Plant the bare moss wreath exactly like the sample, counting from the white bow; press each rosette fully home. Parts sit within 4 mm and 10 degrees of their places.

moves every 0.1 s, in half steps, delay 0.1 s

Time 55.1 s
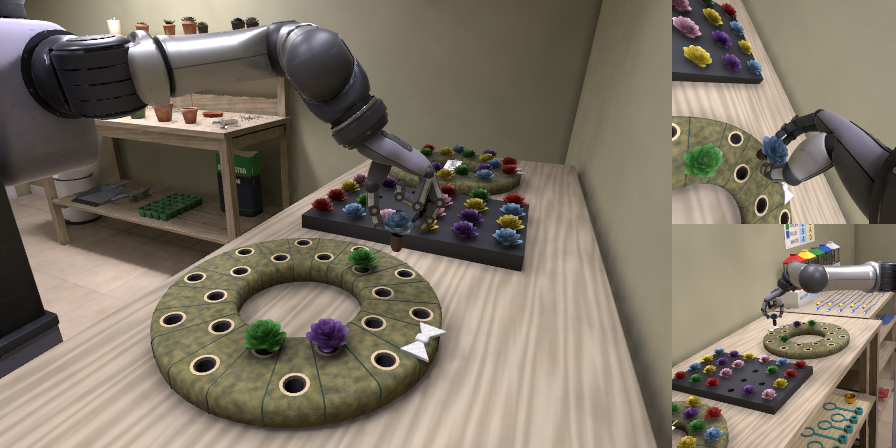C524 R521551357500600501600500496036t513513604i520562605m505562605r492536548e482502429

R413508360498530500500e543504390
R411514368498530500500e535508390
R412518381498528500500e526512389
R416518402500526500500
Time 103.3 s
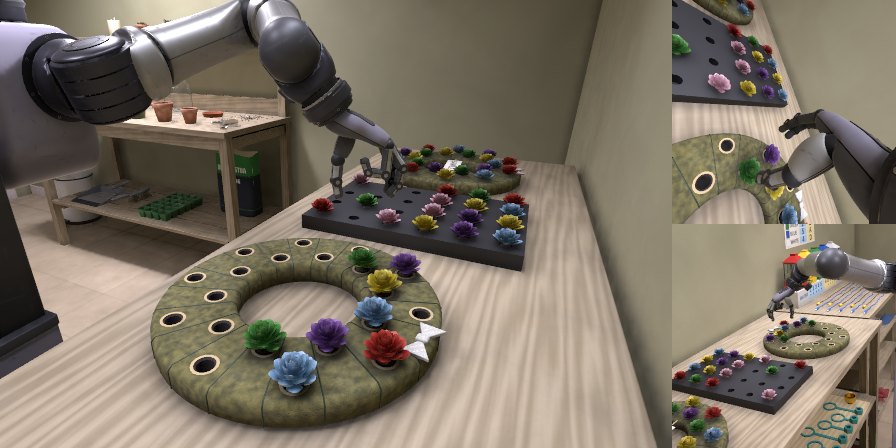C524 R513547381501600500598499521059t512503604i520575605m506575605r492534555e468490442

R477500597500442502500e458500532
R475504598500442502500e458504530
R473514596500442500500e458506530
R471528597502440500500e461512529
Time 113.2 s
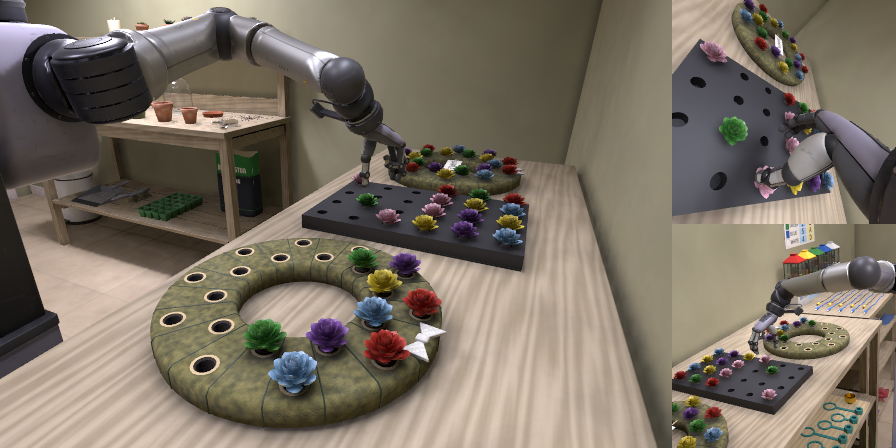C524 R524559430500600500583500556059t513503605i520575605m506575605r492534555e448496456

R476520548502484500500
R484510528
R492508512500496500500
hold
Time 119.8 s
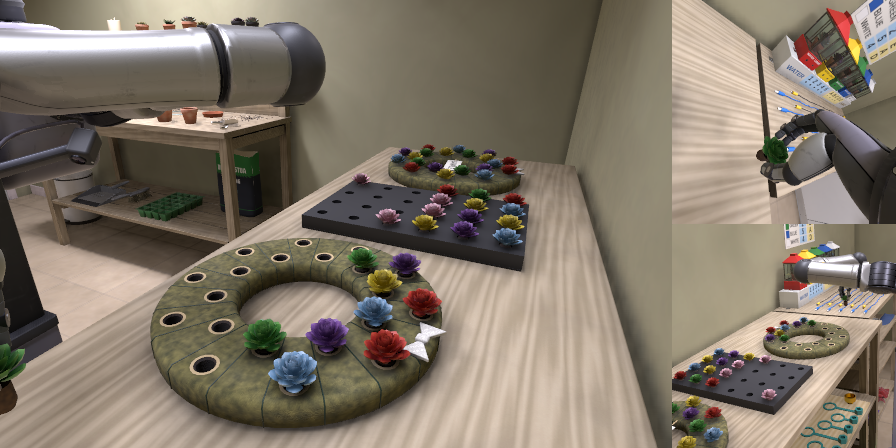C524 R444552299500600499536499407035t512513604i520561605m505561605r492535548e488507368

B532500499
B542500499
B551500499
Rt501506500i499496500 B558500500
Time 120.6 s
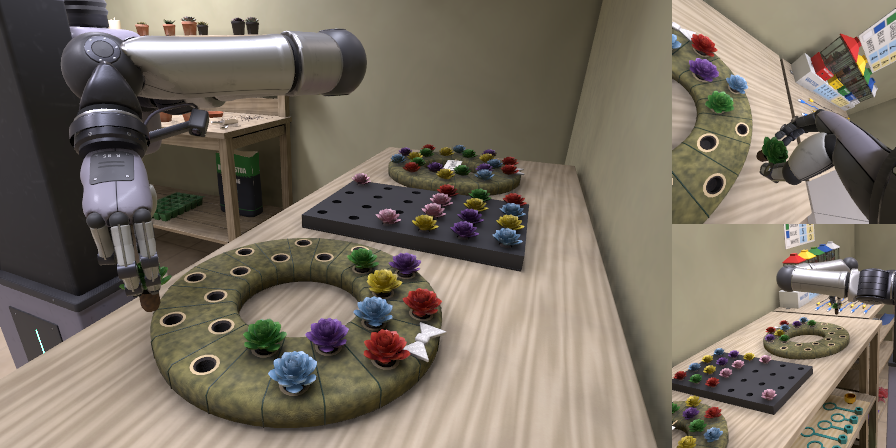C524 R459552333500600499536499407035t512512605i519560605m505561605r492535548e504507402

B570500499
B566500499
R498500500 B562500499
B555500499
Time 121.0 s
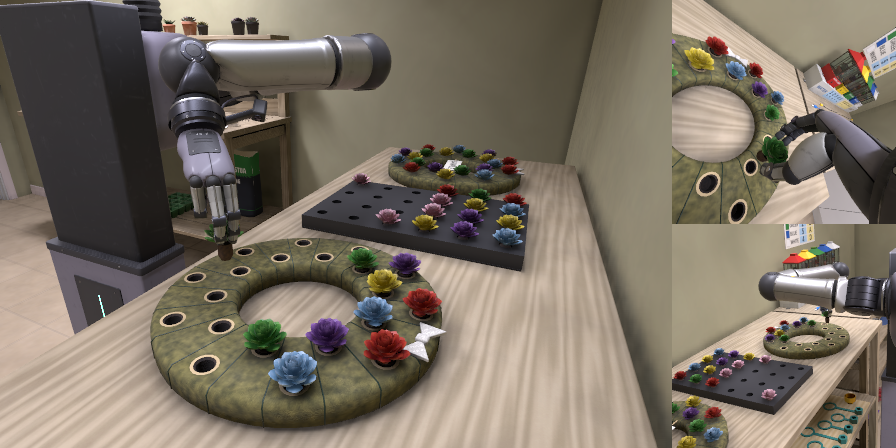C524 R471552359500600499535499406035t512512605i519560605m505561605r492535548e515507428

B548500499
B538500500
B528500500
B517500500
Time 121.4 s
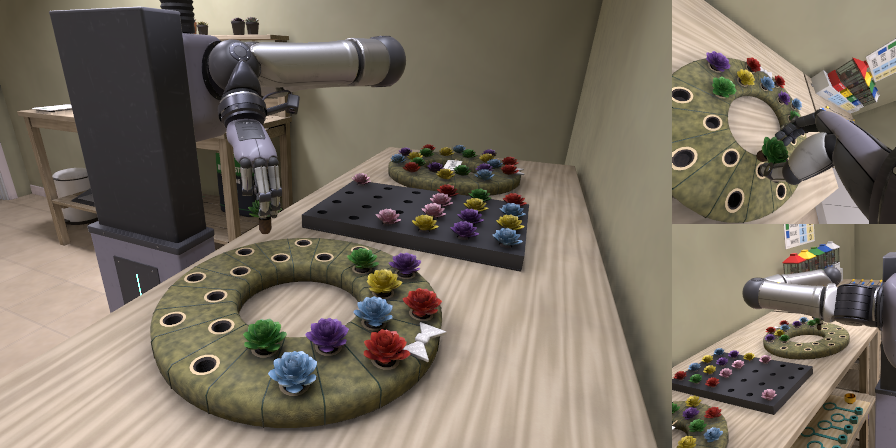C524 R479552378500600499535499406035t512512605i519560605m505561605r492535548e524507446

hold
hold
hold
hold
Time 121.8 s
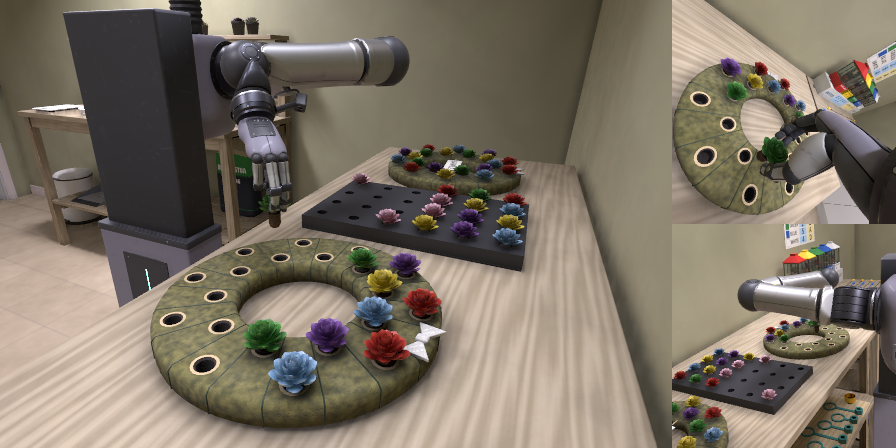C524 R481552382500600499535499406035t512512605i519560605m505561605r492535548e526507450

hold
R501500504
R502514500
R503532497
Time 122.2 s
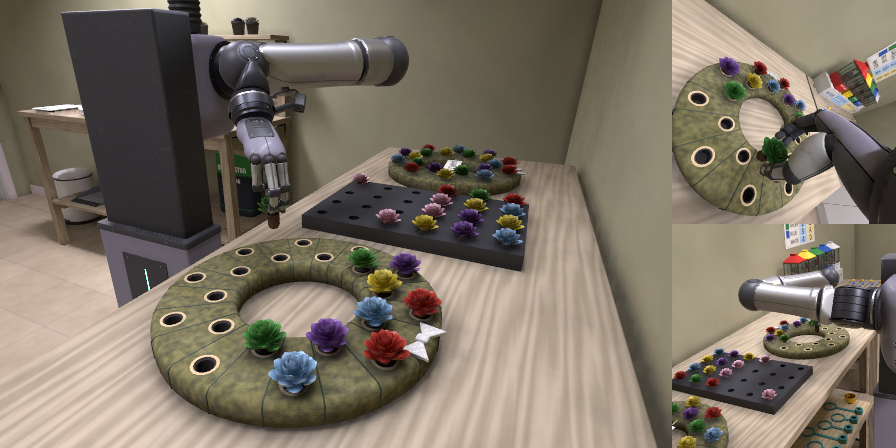C524 R481552381500600499535499406035t512512605i519560605m505561605r492535548e526507450

R507544496
R507548496t500507499i500497499m501498500
R505548497
R502550500
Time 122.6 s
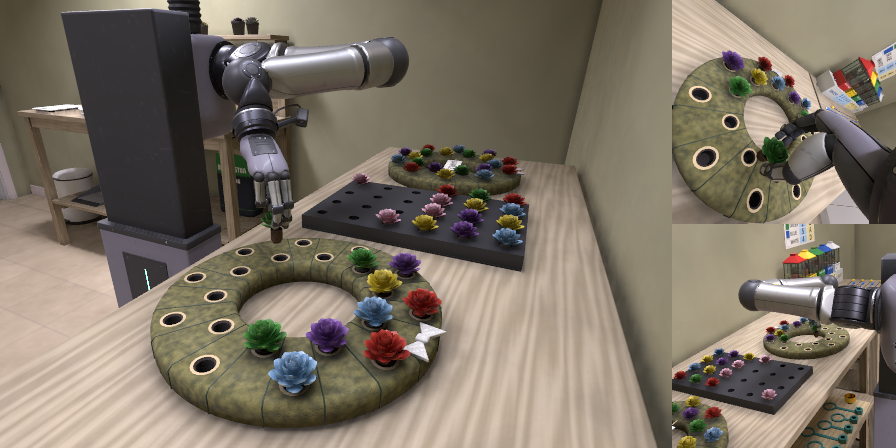C524 R482558380500600499535499406035t512512605i519560605m505561605r492535548e526507450

R498546502
R498538502
R498528502
R498518502
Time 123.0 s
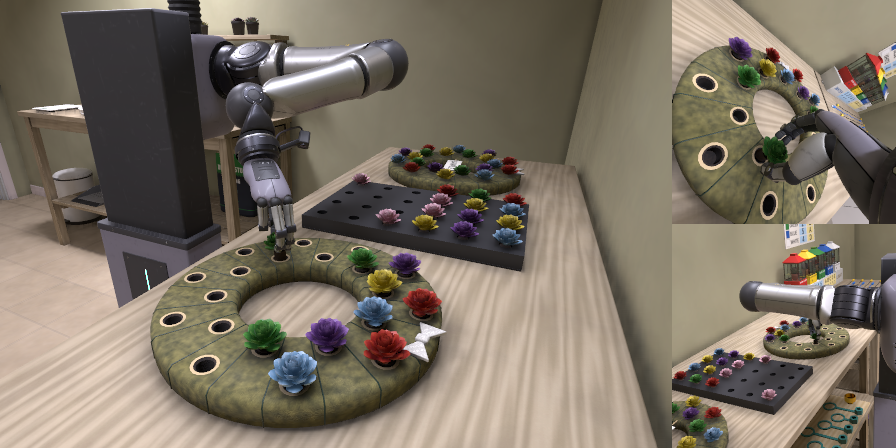C524 R482566380500600499535499406035t512513604i520560605m506561606r492535548e525508449

R498510502
hold
hold
hold
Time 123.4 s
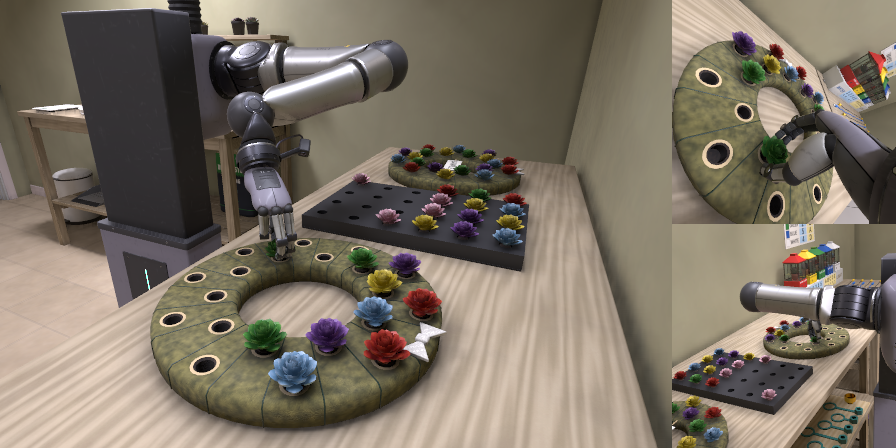C524 R482570380500600499535499406037t512511604i520561605m506561606r492535548e525509448

R498498502t500504500i500498500m500498500
Rt500501500i500499500m500499500
R498496502t500499500i500501500m500501500
R498496502t500499500i500502500m500502500
R498494502t500498500i499503500m500504500
R498490502t500494500i499509500m500510500r500499502
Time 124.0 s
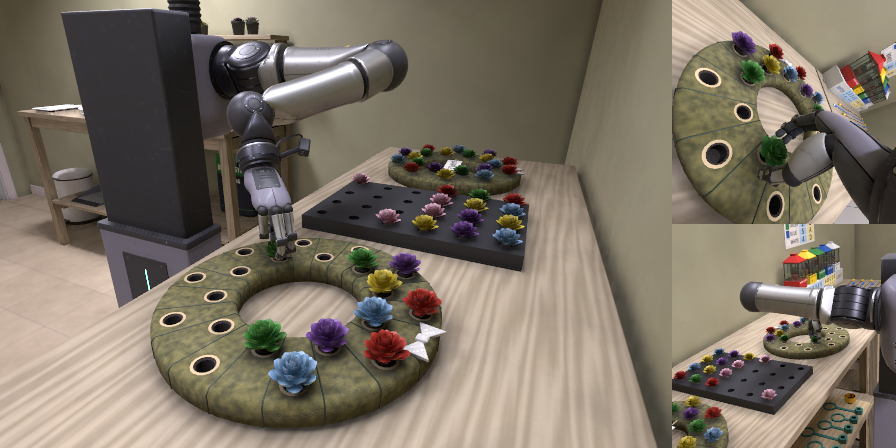C524 R482569380500600499535499406044t512507605i521564605m506564606r492535548e525509448

R500480502t500492500i499511500m500512500r500499504
R500468502t500496500m500508499r500499505
R505450503500498500500t501500500i500504500r500499504
R512434506500496500500r500500503
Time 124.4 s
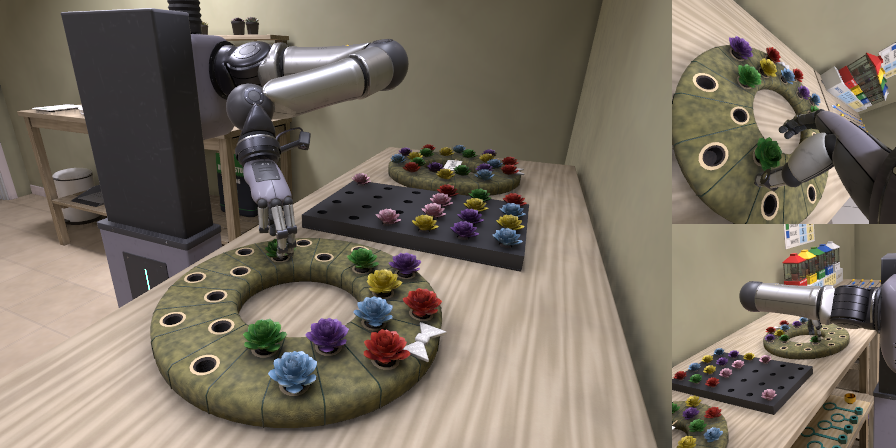C524 R483566380500600499535499406061t512501605i519575605m506575605r492534553e525508449

R536420512500490500500t500502500m499500500
R565420522500484500500
R602434534500474500500t500501500r500500501e519456586
R629456547500468500500e515450601
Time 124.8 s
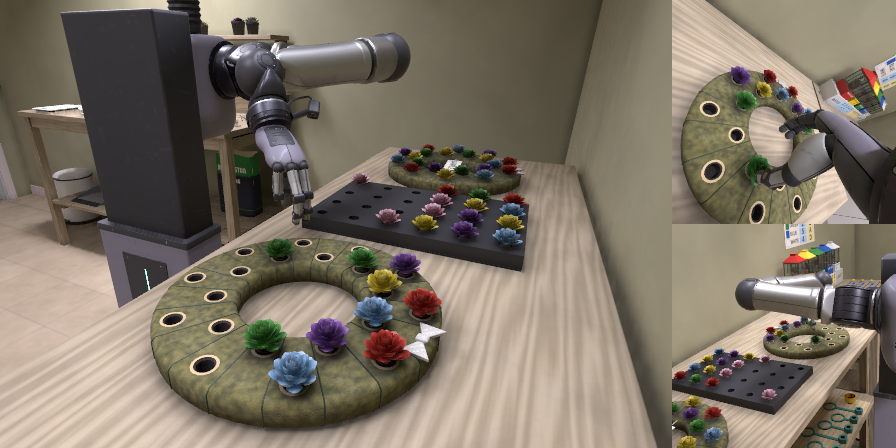C524 R490553382500600499541499409059t512503605i520575605m505575605r492534555e527505454

R646478555500462500500
R651490560500460500500
R652496566500460500500
R651498570500460500500
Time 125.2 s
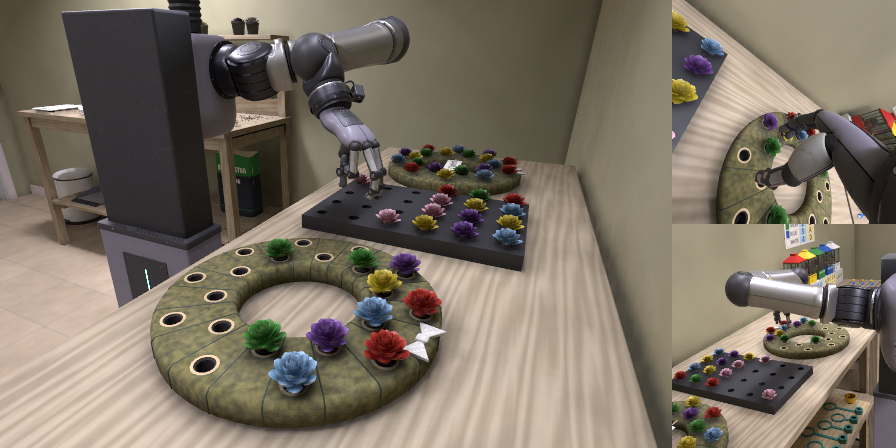C524 R515549391500600500560500420059t513503605i520575605m505575605r492534555e529497472

R648498575500460500500
R645498580500458500500
R644498582500458498500
R643498587500458498500
